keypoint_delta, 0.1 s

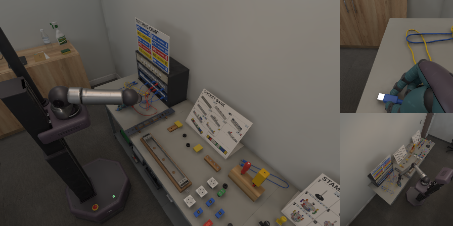R -400 1048 1106, -56 79 -25, -41 0 91, 3, tips 17 32 124, 17 55 125, 6 44 71, -10 40 63, -21 39 57. Base. Camera 1842, 2 70 71, 100 -2 0

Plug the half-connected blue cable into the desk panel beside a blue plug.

R500501500498500504501500496t500515495i501487495m500500496r500500496l500501497 B500500500
